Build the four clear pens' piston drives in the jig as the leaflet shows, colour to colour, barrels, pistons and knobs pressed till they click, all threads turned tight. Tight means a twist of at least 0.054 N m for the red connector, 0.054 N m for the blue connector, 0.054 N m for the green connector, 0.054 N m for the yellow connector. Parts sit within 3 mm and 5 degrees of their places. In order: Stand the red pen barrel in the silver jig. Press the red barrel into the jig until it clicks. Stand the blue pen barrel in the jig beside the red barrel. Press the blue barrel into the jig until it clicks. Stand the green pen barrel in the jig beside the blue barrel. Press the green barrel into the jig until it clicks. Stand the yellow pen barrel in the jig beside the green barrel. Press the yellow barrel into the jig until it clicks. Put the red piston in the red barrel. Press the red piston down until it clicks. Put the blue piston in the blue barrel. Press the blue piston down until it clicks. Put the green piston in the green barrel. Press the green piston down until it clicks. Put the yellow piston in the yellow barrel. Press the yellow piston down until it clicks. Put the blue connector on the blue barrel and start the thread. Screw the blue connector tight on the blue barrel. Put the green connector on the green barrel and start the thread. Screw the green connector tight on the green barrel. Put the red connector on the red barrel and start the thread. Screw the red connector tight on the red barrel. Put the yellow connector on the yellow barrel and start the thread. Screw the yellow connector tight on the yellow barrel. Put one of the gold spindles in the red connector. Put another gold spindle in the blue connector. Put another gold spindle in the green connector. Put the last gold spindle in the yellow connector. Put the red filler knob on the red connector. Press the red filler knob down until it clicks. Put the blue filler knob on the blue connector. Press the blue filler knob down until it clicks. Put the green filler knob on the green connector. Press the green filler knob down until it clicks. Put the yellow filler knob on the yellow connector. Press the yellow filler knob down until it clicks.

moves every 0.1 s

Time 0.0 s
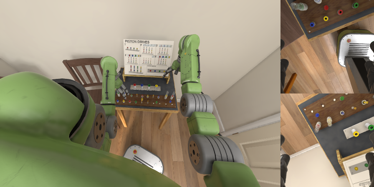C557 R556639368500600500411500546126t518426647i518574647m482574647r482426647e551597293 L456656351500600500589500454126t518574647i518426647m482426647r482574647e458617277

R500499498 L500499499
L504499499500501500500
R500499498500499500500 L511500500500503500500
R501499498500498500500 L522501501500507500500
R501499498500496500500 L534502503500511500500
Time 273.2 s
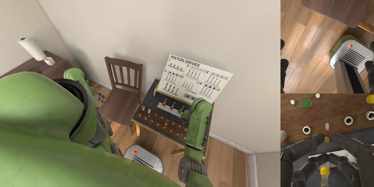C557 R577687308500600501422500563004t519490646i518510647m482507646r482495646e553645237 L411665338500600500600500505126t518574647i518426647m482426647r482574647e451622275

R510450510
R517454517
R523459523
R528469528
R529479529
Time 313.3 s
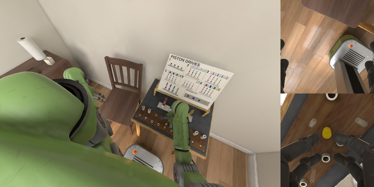C557 R552699309500600500483500599020t519482646i518518647m482518647r482482647e547649233 L412664338500600500600500505126t518574647i518426647m482426647r482574647e451622275

R500506499
R500511499
R501510499
R501506499t500503500i500497500m500497500r500503500
R500503499t500505500i500495500m500495500r500505500
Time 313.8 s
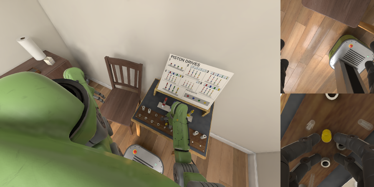C557 R553703309500600500483500599018t519483646i518517647m482517647r482483647e547649233 L412664338500600500600500505126t518574647i518426647m482426647r482574647e451622275

R500502499i500495500r500505500
Rt500505500i500495500m500495500r500505500
Rt499500500i500499500m500495500r500505500
Rt500499500m500495500r500505500
Rm500495500r500505500
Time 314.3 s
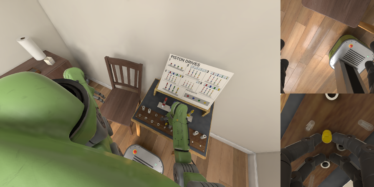C557 R553703310500600500483500599013t518485647i518515647m482511647r482489647e547649233 L412664338500600500600500505126t518574647i518426647m482426647r482574647e451622275

Rm500495500r500506500
Rt500501500i500498500m500497500r500503500
Rt500505498i500493497m500495497r500505497
Rt500508497i500488496m500491495r500509495
Rt500510496i500485494m500488494r500512494
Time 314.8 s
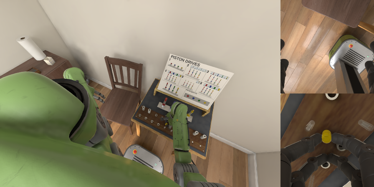C557 R552704309500600500483500599010t519486646i518513646m482506646r482494646e547649233 L412664338500600500600500505126t518574647i518426647m482426647r482574647e451622275

R500500499i500486494
R500499499m500489495
R500493499i500487495
R501484499t500510496
R504470501500499500500
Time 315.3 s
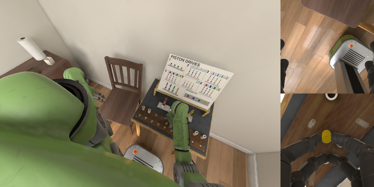C557 R553699309500600500483500599010t519486646i518512646m482506646r482495646e547649233 L412664338500600500600500505126t518574647i518426647m482426647r482574647e451622275

R509458502500498500500
R517452506500497500500
R525453509500497500500
R532458512499497500500
R537463512499497500500
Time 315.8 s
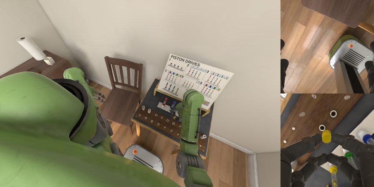C557 R565676314500600500478500597010t519486646i518513647m482506646r482495646e551643242 L412664338500600500600500505126t518574647i518426647m482426647r482574647e451622275

R542468513500497500500
R546472515501497499500
R548479517500497499500
R548485517500497499500
R543491514
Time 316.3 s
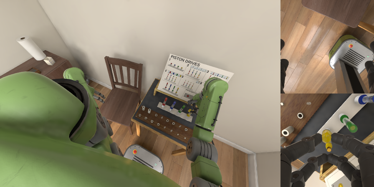C557 R589665323500600499472501596010t519486646i518513647m482506646r482495646e561630255 L411664338500600500600500505126t518574647i518426647m482426647r482574647e451622275

R535497511501498500500
R524502507501498500500
R515505504
R508506502
R503505500
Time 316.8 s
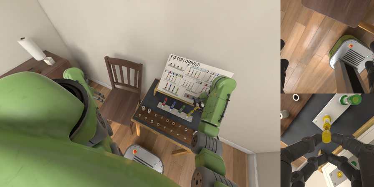C557 R599667326499600500471500596010t519486646i518513647m482506646r482495646e567628261 L411664338500600500600500505126t518574647i518426647m482426647r482574647e451622275

hold
hold
hold
R498505499
R497510499
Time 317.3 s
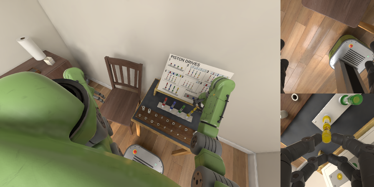C557 R598669326500600500471500596010t519486646i518513647m482506646r482495646e567630260 L411664338500600500600500505126t518574647i518426647m482426647r482574647e451622275

R497511499
R499508499
R500508498
R500508498
R500507498
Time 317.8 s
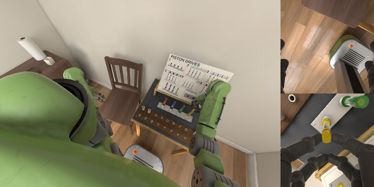C557 R598674326500600500471500596010t519486646i518513647m482506646r482495646e566632259 L411664338500600500600500505126t518574647i518426647m482426647r482574647e451622275

R500504499t500507497i500490496m500492496r500508496
R500501499t500502499i500496499m500497499r500503499
R500499499t500499500i500501500m500501500r500499500
Rt500499500m500501500r500499500
Rt500498500i500502500m500502500r500498500
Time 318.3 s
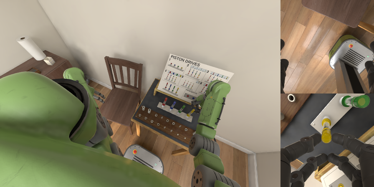C557 R598674326500600500471500596013t519485647i518514647m482508646r482493646e566632259 L411664338500600500600500505126t518574647i518426647m482426647r482574647e451622275

Rt500498500i500502500m500502500r500498500
Rt500495500i500505500m500507500r500493500
Rt500496500i500504500m500509500r500490500
Rt500499500
R500498498i500501500m500505501
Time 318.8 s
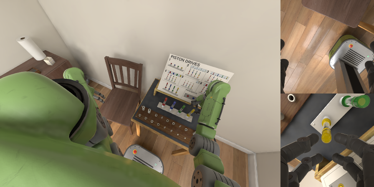C557 R598674326500600500471500596022t519481647i518518647m482516646r482484646e566632259 L411664338500600500600500505126t518574647i518426647m482426647r482574647e451622275

R500496498m500503501
R499494498t500502500i500496500m500498501r500502501
R500492499t500505500i500494500m500495500r500504501
R500490499r500504500
R500492499t500505500i500494500m500494500r500506500
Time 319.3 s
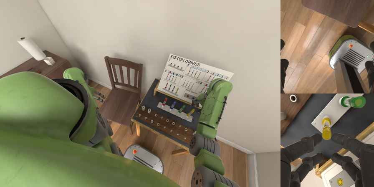C557 R598671326500600500471500596011t519486646i518513647m482513647r482486647e566631259 L411664338500600500600500505126t518574647i518426647m482426647r482574647e451622275

Rt500505500i500494500m500495500r500506500
Rt500505500i500494500m500495500
R500501499t500505500i500494500m500494500r500506500
R500504499t500505500i500495500m500494500r500506500
R501507498t500505500
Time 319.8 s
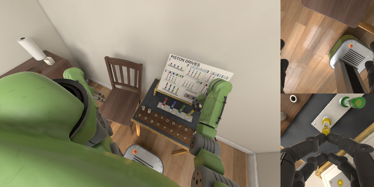C557 R597671326500600500471500596000t519493647i518507647m482507647r482493648e566631259 L411664338500600500600500505126t518574647i518426647m482426647r482574647e451622275

R501508497t500505498i500492496m500492496r500508496
R500512496t500505497i500490495m500491495r500509495
R501516496i500489495
R501518496t500506497i500488495m500490495r500510495
R501519496t500505499i500489496m500492496r500508496
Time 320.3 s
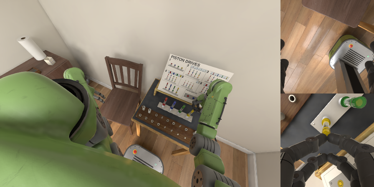C557 R599672327499600501471499596000t519493645i518508647m482506646r482494646e568632260 L412664339500600500600500505126t518574647i518426647m482426647r482574647e452623276

R501520495
hold
hold
R501520496
hold
hold
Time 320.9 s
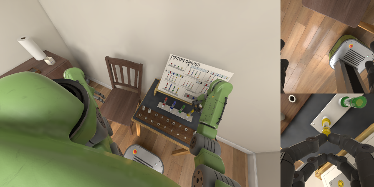C557 R599672327499600501471498596000t519493645i518508647m482506646r482494646e568632261 L412664339500600501600500505126t518574647i518426647m482426647r482574647e452623276

R501514497
R500509498
R500503499
R500497499t500503499i500490496m500493497r500507497
R500491499t500488505i500507503m500510504r500491504
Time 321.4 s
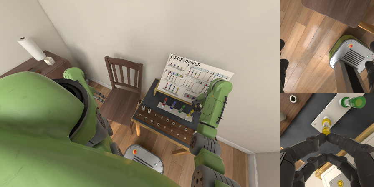C557 R598671326499600500471500596000t519493646i518506647m482506646r482494646e567631260 L411664338500600500600500505126t518574647i518426647m482426647r482574647e451622275

R498487497t500461506i500542506m500543506r500458506
R490485492501498498500t500438501i500566501m500565501r500436501
R481488487501495497500t500448497i500559497m500559497r500442497
R471492481501492496500t500467494i500536493m500536493r500464493
R464495478501489495500
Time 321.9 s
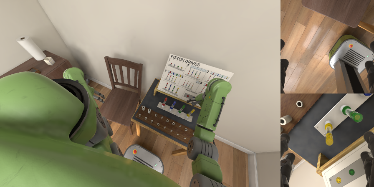C557 R592666323502600501466500594116t519434649i518566650m482566650r482435650e561632254 L411664338500600500600500505126t518574647i518426647m482426647r482574647e451622275

R461497476502486494500
R460499476503484494500
R460501476504483494500
R460501476505481493500
R460502475505481493500
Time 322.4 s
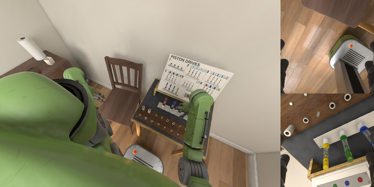C557 R572665311513599510441500581126t519426647i518574647m482574646r482426646e549639235 L411664338500600500600500505126t518574647i518426647m482426647r482574647e451622275

R461502476506481493500
R465502478506482494500
R471502482506483496500
R479501486505485497500
R485501490505487497500
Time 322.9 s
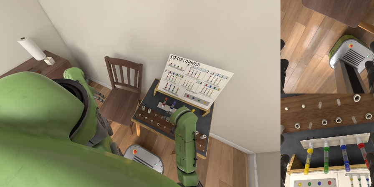C557 R553665300519594528416500555126t519426647i518574647m482574646r482426646e547644216 L412664338500600500600500505126t518574647i518426647m482426647r482574647e451622276

R491501494504491498500
R495501496502495499500
R498500497501497500500
hold
R500500499
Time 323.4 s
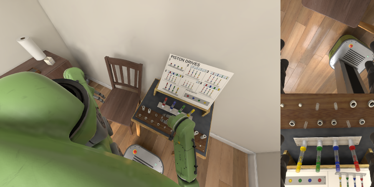C557 R550666298517593533411500546126t519426647i518574647m482574646r482426646e547645210 L412664338500600500600500505126t518574647i518426647m482426647r482574647e451622275

hold
hold
hold
hold
hold
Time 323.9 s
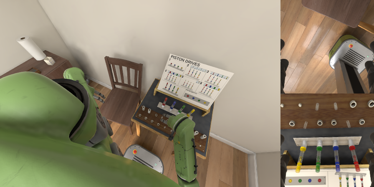C557 R550666298517593533411500546126t519426647i518574647m482574646r482426646e547645211 L412664338500600500600500505126t518574647i518426647m482426647r482574647e451622275

hold
hold
hold
hold
hold
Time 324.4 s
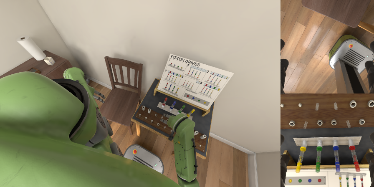C557 R550666298517593533411500546126t519426647i518574647m482574646r482426646e547645211 L412664338500600500600500505126t518574647i518426647m482426647r482574647e451622275

done
